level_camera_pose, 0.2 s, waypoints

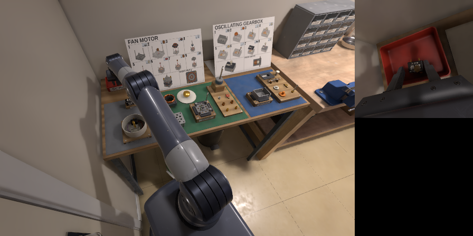R -350 647 759, -25 89 39, 94 12 32, 50. Base. Camera 677, 0 80 60, 100 0 0
R412662440475589539594512532050 B500500500

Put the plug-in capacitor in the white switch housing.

R412660439
